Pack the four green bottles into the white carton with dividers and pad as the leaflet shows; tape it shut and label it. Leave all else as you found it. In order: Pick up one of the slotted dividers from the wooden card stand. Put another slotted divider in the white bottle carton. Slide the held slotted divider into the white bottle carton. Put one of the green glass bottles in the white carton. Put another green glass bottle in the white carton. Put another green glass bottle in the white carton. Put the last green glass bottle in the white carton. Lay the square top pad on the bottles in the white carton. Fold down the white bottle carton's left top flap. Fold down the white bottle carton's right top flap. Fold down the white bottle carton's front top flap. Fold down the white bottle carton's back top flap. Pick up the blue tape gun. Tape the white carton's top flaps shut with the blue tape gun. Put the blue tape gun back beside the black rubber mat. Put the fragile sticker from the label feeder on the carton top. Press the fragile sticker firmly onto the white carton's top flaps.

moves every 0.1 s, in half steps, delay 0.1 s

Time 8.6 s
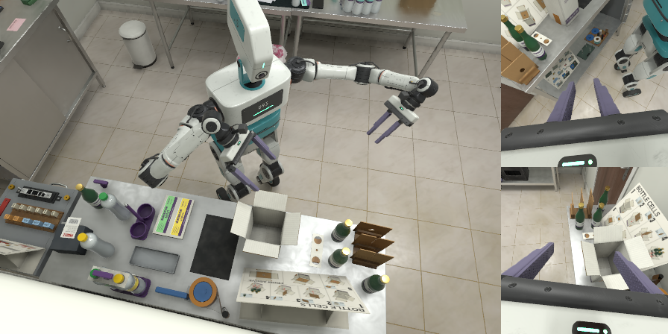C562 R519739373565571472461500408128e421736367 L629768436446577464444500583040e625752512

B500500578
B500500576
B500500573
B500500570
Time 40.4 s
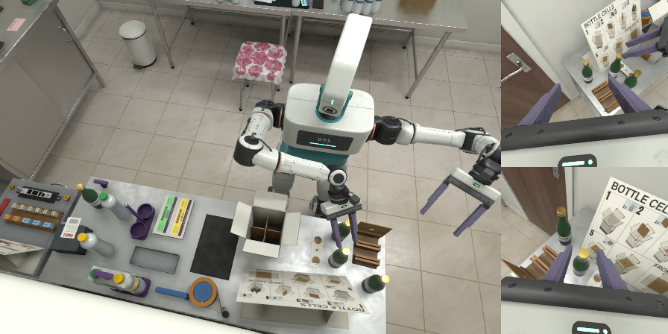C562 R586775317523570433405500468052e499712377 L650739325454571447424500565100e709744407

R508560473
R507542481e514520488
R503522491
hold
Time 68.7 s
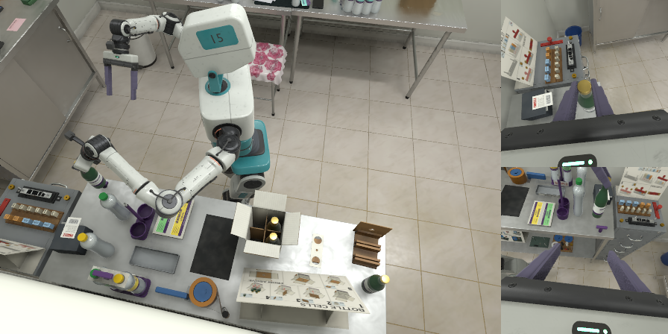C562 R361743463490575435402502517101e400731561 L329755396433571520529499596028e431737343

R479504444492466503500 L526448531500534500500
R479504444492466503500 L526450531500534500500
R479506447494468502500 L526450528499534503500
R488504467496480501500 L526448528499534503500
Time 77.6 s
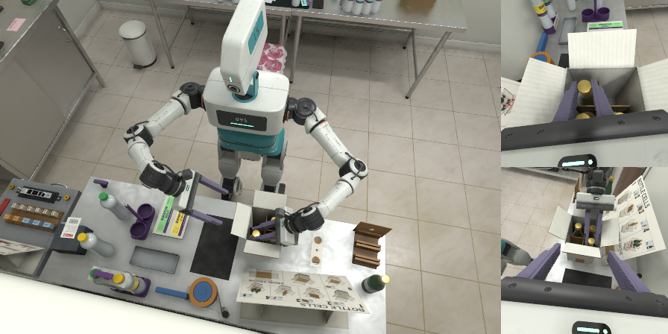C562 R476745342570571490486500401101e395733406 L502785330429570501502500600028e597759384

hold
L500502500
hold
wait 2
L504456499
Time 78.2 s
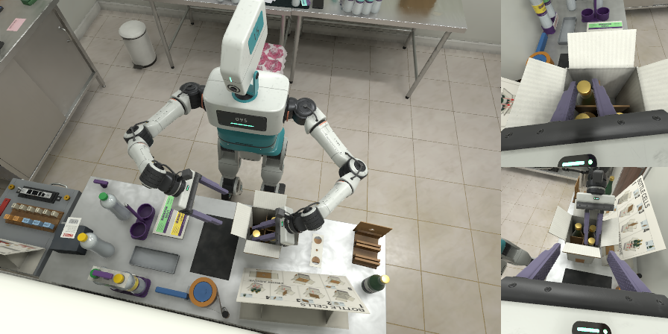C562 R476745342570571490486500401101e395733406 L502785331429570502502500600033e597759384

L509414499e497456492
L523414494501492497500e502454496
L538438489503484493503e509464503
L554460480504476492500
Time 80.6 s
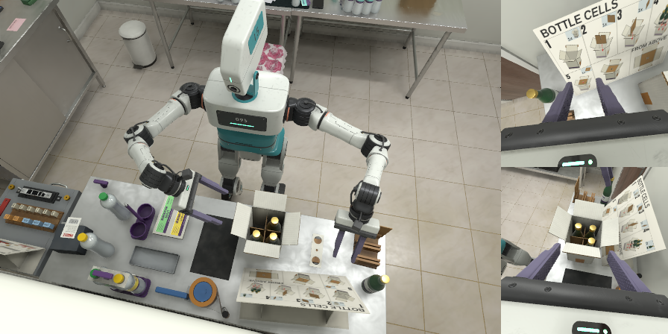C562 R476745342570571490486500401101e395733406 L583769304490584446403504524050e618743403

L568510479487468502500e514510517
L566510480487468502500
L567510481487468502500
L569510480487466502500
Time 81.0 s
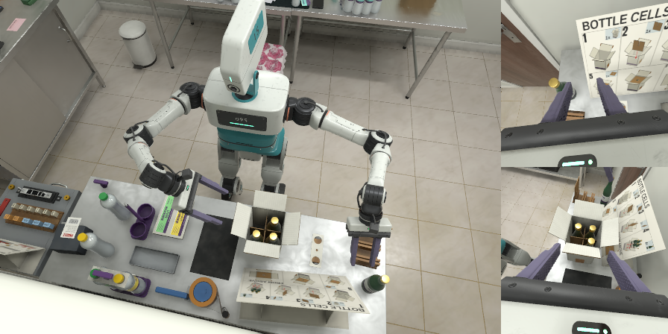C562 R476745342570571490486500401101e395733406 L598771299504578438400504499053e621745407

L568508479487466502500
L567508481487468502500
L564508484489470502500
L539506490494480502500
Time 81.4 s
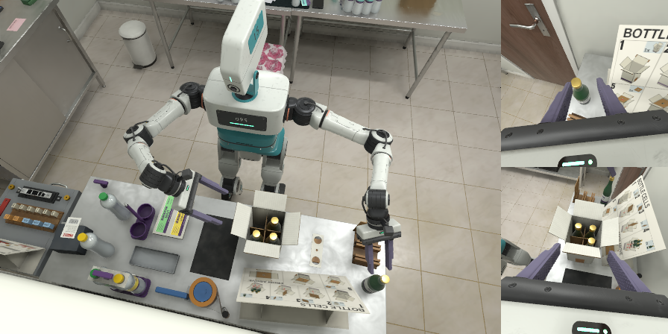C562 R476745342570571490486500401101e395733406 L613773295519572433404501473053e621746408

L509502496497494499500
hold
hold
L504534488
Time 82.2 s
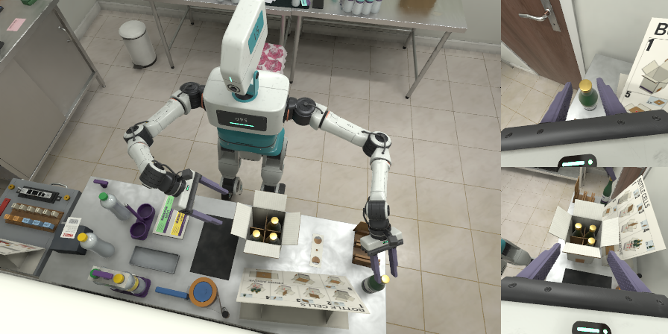C562 R476745342570571490486500401101e395733406 L618785289522571433405500468053e620749406

hold
L500500500
L501500502500500500460
L500500500500500500460
L500500500500500500460
hold
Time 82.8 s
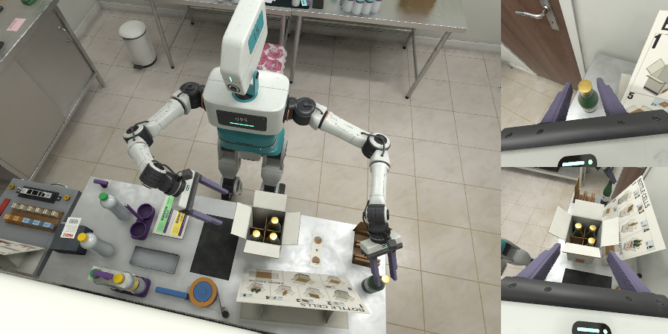C562 R476745342570571490486500401101e395733406 L618787288523571433405500468053e620750406

L500500500500500500460
L500500500500500500470
L500496500
L498472504
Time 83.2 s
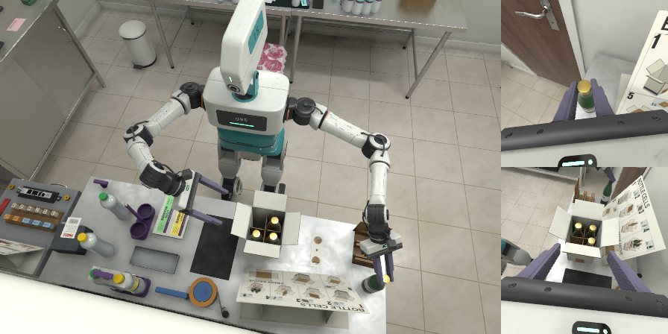C562 R476745342570571490486500401101e395733406 L618787288523571433405500468028e620750406

L493442507500502500500
L477424523498516501500
L462426540497532499500
L459430550497538499500
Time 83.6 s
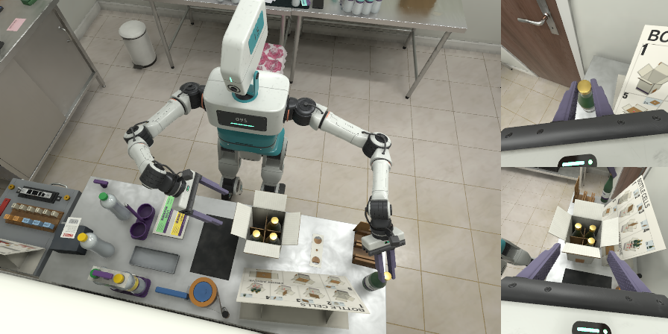C562 R476745342570571490486500401101e395733406 L614775292517571432403500476028e622747410

L455432552498538501500
L453434551500538500500
L450434551500538500500
L450436551500538500500
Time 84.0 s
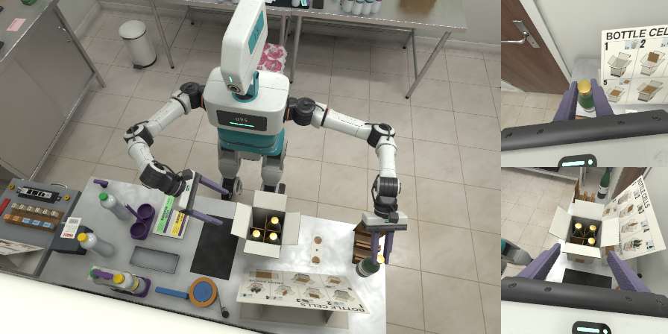C562 R476745342570571490486500401101e395733406 L605761303496571430400500505028e625745417

L446436549497538499500
L439436546497538499500
L434436542498538501500
L429436538498538501500
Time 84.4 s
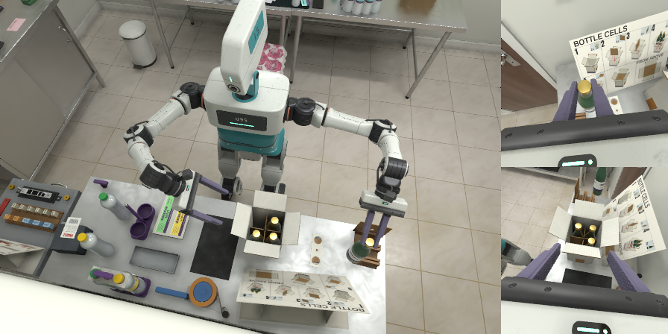C562 R476745342570571490486500401101e395733406 L592748314476571434406500534028e625743417

L427438535498538501500e485484471
L420440532498538501500e481478465
L415440528498538501500e477474462
L411440526500536500500
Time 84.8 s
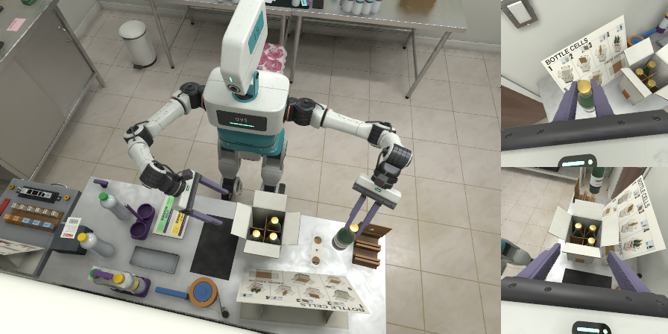C562 R476745342570571490486500401101e395733406 L575735321458571444420499560028e621739409

L410442524497536499500
L408448521497538499500
L411452522498538501500
L414458522498536501500
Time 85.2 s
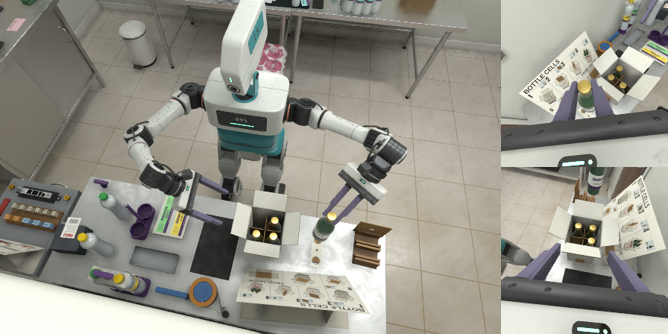C562 R476745342570571490486500401101e395733406 L555724326444571459441500580028e612732398

L419466523498536501500
L422474524498536501500
L425480524498536501500
L430488525498536501500
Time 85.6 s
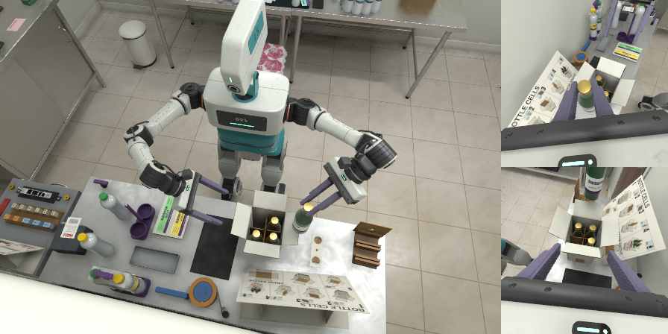C562 R476745342570571490486500401101e395733406 L537717332434571476466500594028e602727389

L434494528500538500500
L439502527501538502500
L441508528499536503500
L446514527498536501500
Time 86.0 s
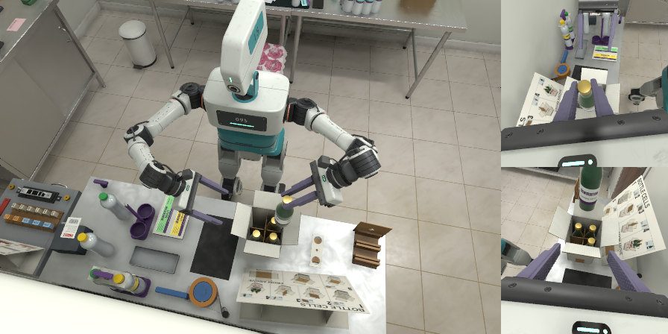C562 R476745342570571490486500401101e395733406 L522717337429571496494500600028e592726383

L450516529500536500500
L448518530500538500500
L450520526500536500500
L458534524500530500500
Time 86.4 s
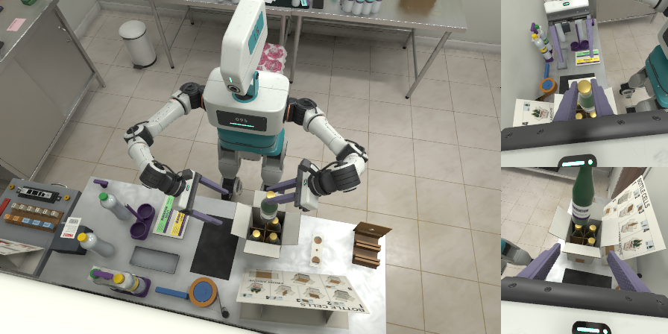C562 R476745342570571490486500401101e395733406 L511722344431571517523500597028e582727378

L471546517498522501500
L487532509
hold
hold
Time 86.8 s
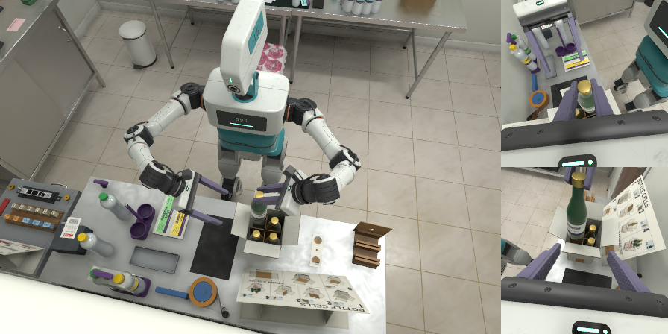C562 R476745342570571490486500401101e395733406 L505729347434571525536501593028e581732376

L499496503502502499500
hold
hold
L500516500
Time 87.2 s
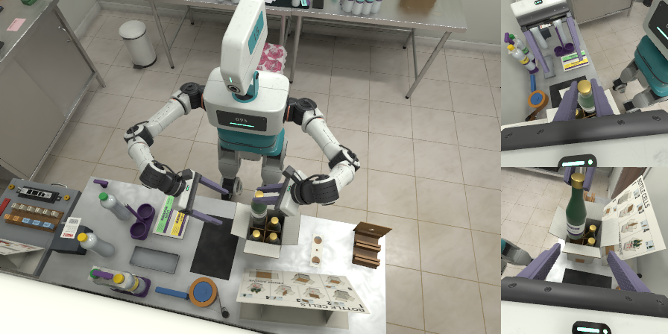C562 R476745342570571490486500401101e395733406 L505729347435571526537500593028e580731376

L501536502
L499546503
L499546506e527526508
L497548507e526528509
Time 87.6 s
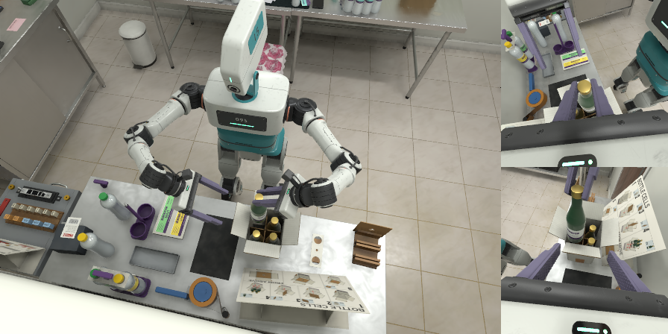C562 R476745342570571490486500401101e395733406 L504738347434571526536500593028e585738377

L499548506
L499548503
L501550502
L502566499501500502500
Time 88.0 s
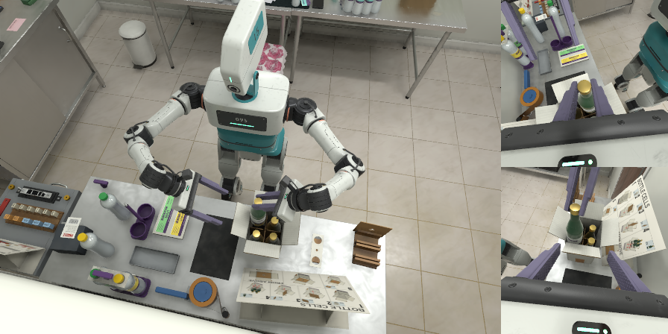C562 R476745342570571490486500401101e395733406 L504749348434571525536500593028e590745378

L503582498
L503588498
L503586498
L503582498
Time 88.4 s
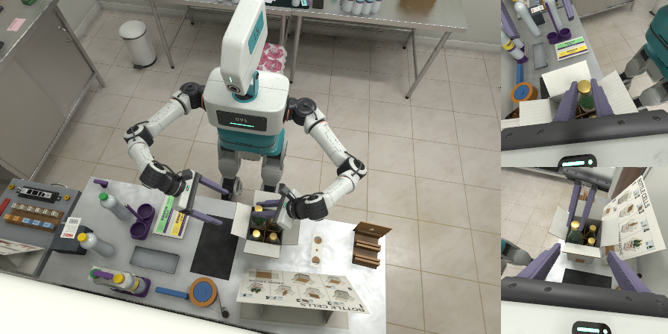C562 R476745342570571490486500401101e395733406 L504768347433570525536501593028e594755381

L502574499
L503556501
L501538502501500497510
L498516501500500500505
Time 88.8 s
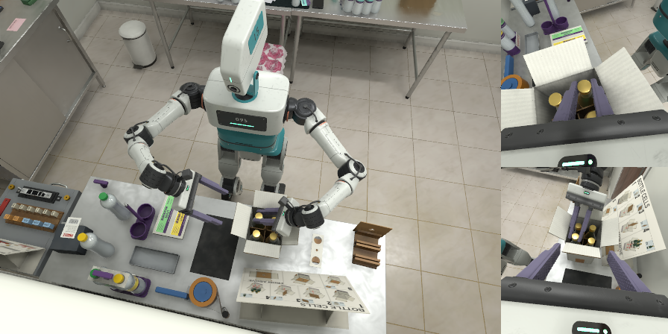C562 R476745342570571490486500401101e395733406 L505784347434570526536500593028e596761384

L500502500500500500500
hold
R500500500 L501502502
hold
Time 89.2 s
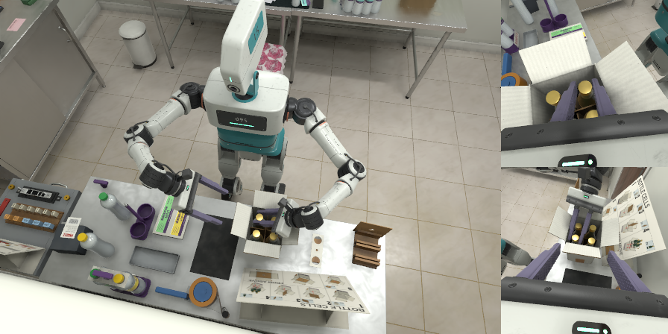C562 R476745342570571490486500401101e395733406 L505785347434571525536500593033e596761384

hold
hold
R460500515500510500500 L503456498
R422500531501518502500 L507414496
R405498538500522500500 L508416494502494496500
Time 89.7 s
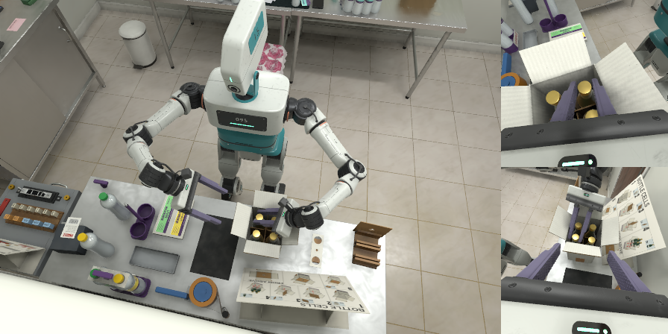C562 R470745344569571486481500402101e387734412 L506778347434571525536500593033e595757382

R406500537500522500500 L513446491506484491500
R411502536501520502500 L515474487510478486500
R411500536501520502500 L513490487510474483500
R408500535502520499500 L513496487512472482500
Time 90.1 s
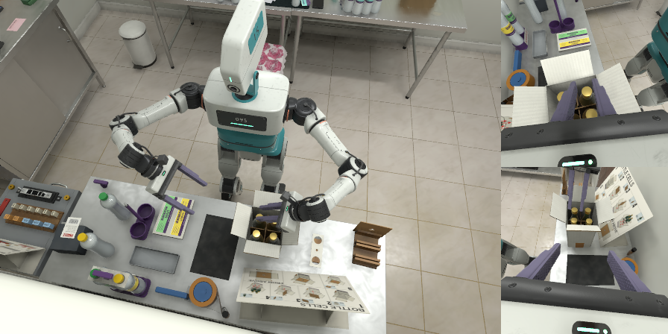C562 R450745353565571474464499407101e372737427 L508768345437575521523492597033e594751381

R408500535502520499500 L515498487512470482503
R411500536500520500500 L514500485510470483500e503478501
R417500534500518500500 L515500487510472483500e500476500
R449500520502512499500 L517498486511472481500
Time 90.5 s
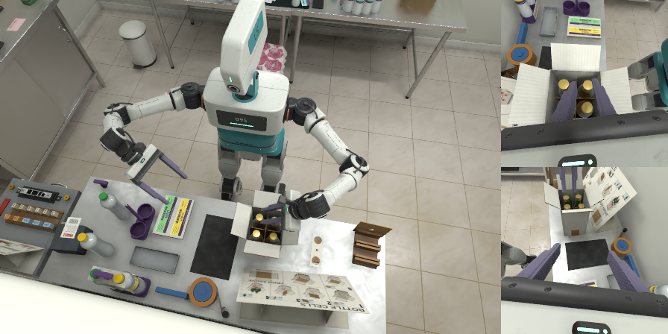C562 R429745361561570464450499414101e363740444 L511767342443581514499482598033e595746381

R485500506 L516498484511470481500
L518500483510470483500
L519498485510472483500
L517496486512472482500
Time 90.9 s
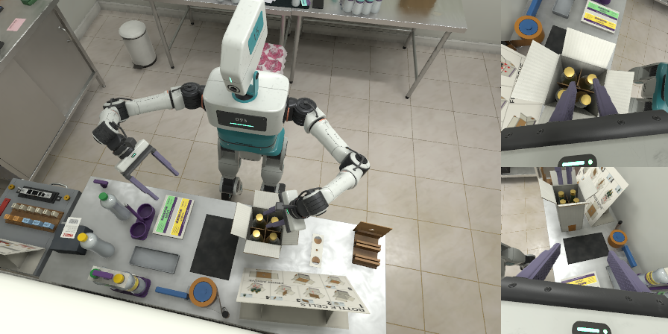C562 R425745362560570462447500415101e363740446 L515767338452587510474475593036e593742380

L519496485512472482500
L520496484510470483500
L519494482506470484500
L521494481503468486500
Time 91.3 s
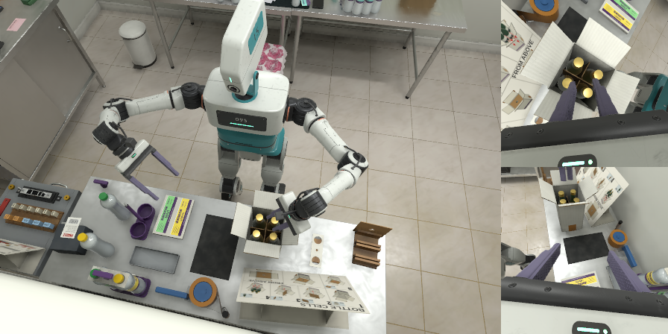C562 R425745362560571462447500415101e363740446 L520766335462592508450473582036e590738379

L523494480501466487500
L523494480501466487500
L522492478499468488503
L523492477499468488500
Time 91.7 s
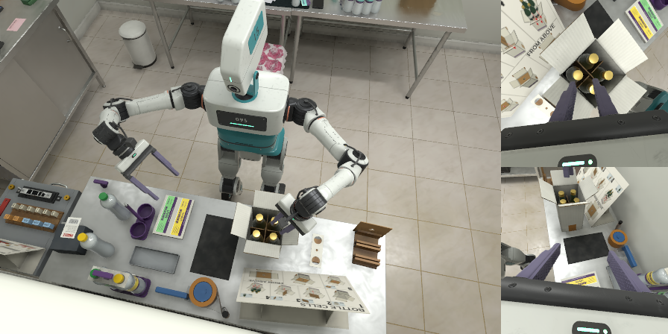C562 R425745363560571462447500415101e363740446 L524765330470596501429477566036e589734379

L523492477499466488500
L524492479499466488500
L526492478501466487500e492474503
L526492478502466489500e488472501
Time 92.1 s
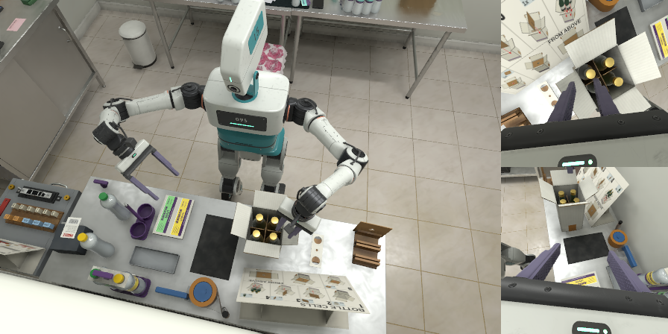C562 R425745362560571462447500415101e363740446 L530763325480598494412485545039e588730379

L524492479499466488500e488474501
L525496480499466488500e492478503
L525498480499468488500e489476502
L524500482499468488500e487476502
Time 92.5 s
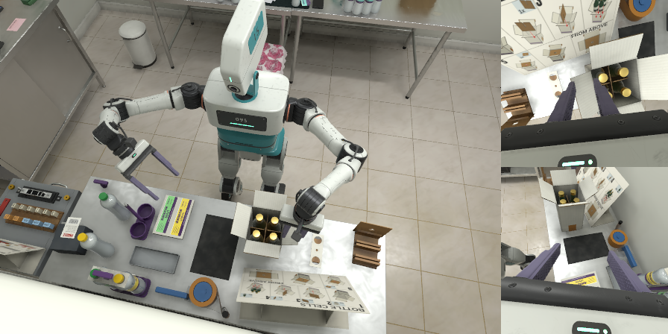C562 R425745363560570462447500415101e363740446 L536762321491599491402493520039e585725380

L524500482498466489500e488482501
L522502483494466492500
L522504483491466494500
L524506482488466493500
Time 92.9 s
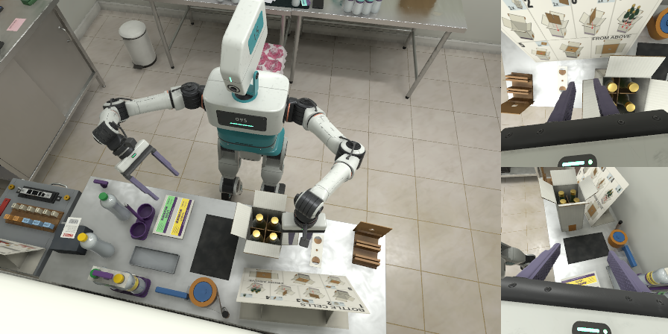C562 R425745363560571462447500415101e363740446 L541762317501599487400500494039e584722380

L522508483488468493500
L522510485488468493500
L522510485488466493500
L522512485488466493500
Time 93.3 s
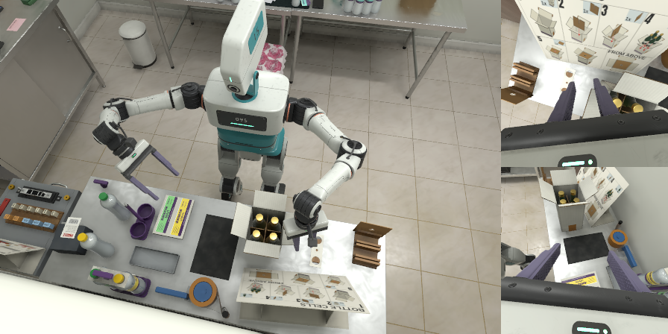C562 R425745363560570462447500415101e363740446 L546764313510597480405503468039e585723381

L520514487489468495500
L520514487489468495500
L521514488488468493500
L521516488488466493500
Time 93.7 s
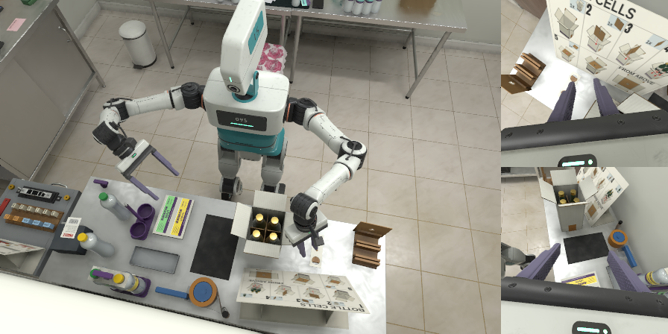C562 R425745362560571462447500415101e363740446 L551767310520595475417503445039e585723380

L521516488488466493500
L521514488488468493500
L519512489489470495500
L513506494493480497500
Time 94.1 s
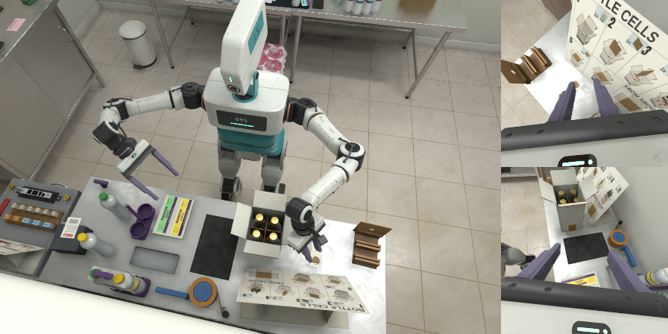C562 R425745362560571462447500415101e363740446 L555770307531591473434501425039e584725379

hold
hold
hold
B500500504
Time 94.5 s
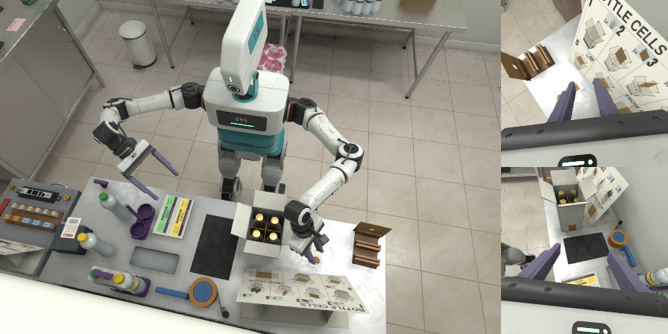C562 R425745363560571462447500415101e363740446 L556771307533591474438500421039e583725379

B500500515
B500500530
L503502501 B500500545
R503500498 L506502501 B500500556
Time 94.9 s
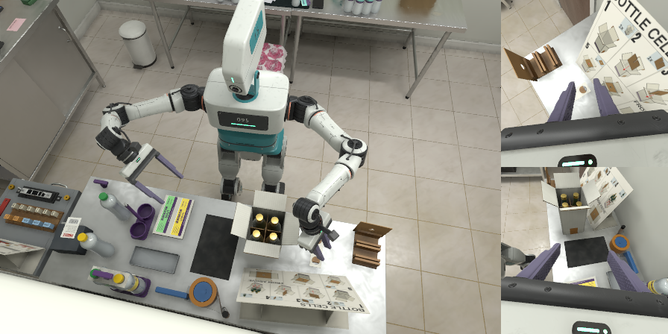C562 R435745357563570468454500411101e365740434 L570771312536590477445500416039e591725387

B500500564
R503500501 B500500567
B500500566
B500500561
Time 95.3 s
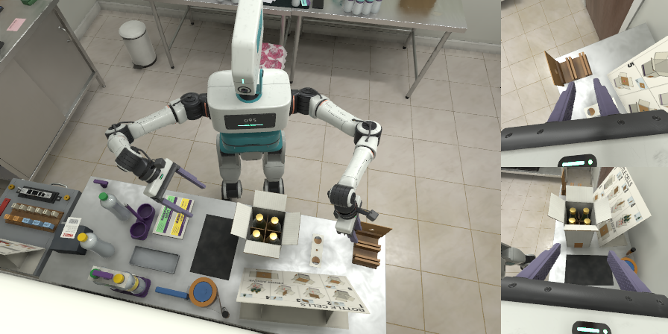C562 R460745346568571481473500404101e376740408 L601771331539591484463500407039e607725408

B500500552
B500500540
R497500499 B500500526
L497500499
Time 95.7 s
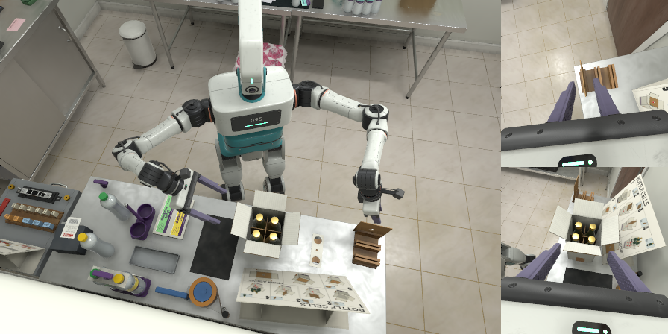C562 R477745343570571490486500401101e385740393 L619771345541591489475500403039e614725423

R494500499 L496500498
hold
hold
hold
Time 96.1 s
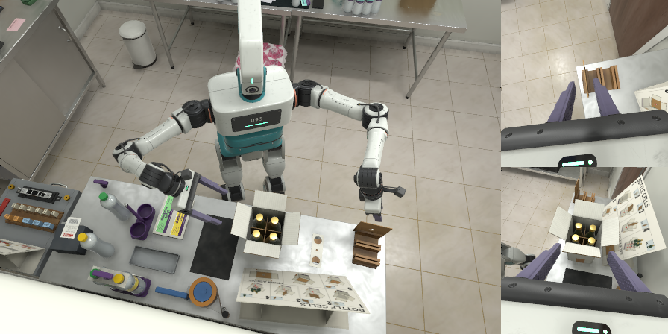C562 R476745342570570490486500401101e385740393 L618771345541591489475500403039e614725422

L508530497
L514560495500500500497
L519572497
L517566496
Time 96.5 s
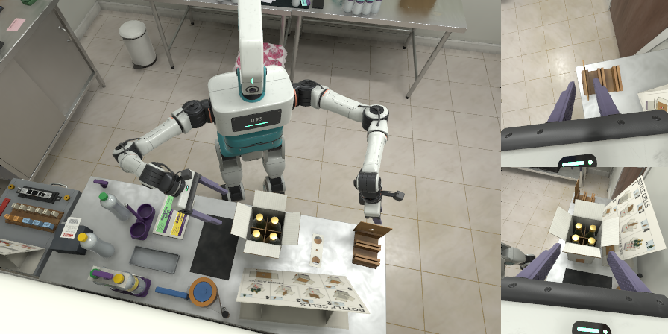C562 R476745342570571490486500401101e385740393 L621781344541591490476500403039e616729423

L509540496
hold
hold
hold
hold
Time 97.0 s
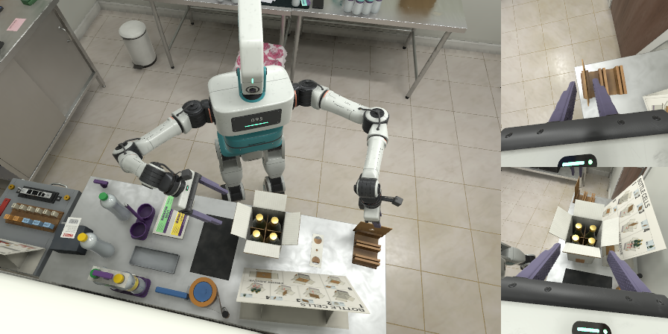C562 R476745342570571490486500401101e385740393 L622786344541591490476500403036e616732423

hold
L508532502
L517564500
L516564499
L509544499
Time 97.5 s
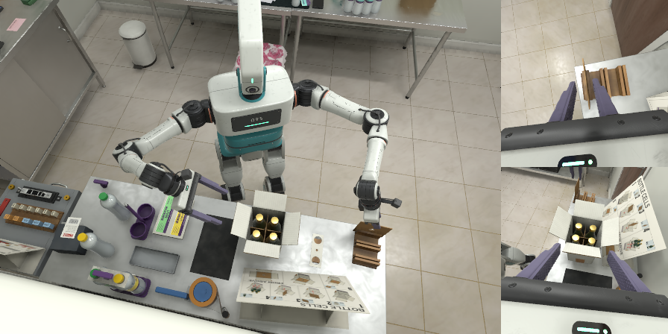C562 R476745342570571490486500401101e385740393 L625795344541591490476500403036e618736423

L503522501
hold
hold
L500500500500500500464
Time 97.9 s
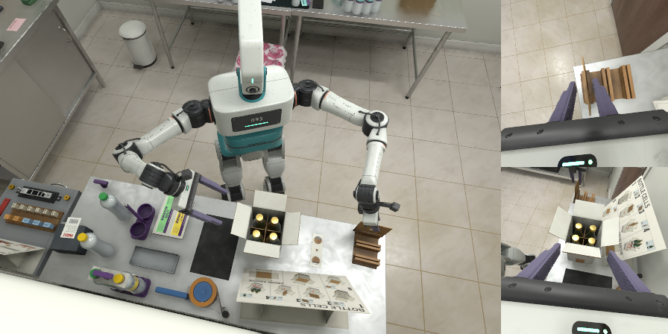C562 R476745342570571490486500401101e385740393 L625799344541591490476500403036e618738423

hold
hold
hold
hold
L500500500
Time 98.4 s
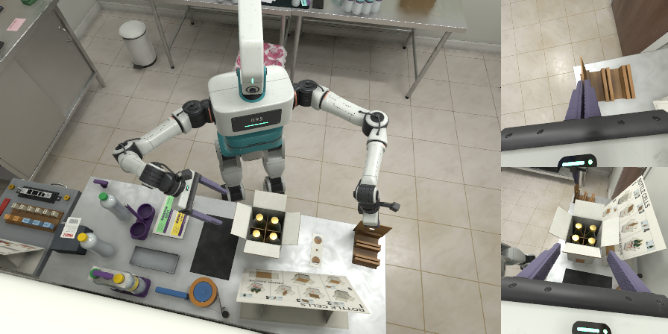C562 R476745342570571490486500401101e385740393 L625799344541591489476500403003e618738423

L500494500
L500466500
L497438499500502500500
L478428500500510500500
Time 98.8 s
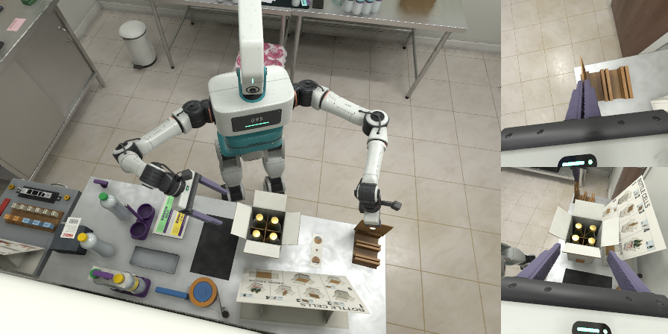C562 R476745342570571490486500401101e385740393 L625792344541591489475500403002e618735424

L458432502503518501500
L437438499503526501500
L420442499501534502500e491466501
L412444499501536502500
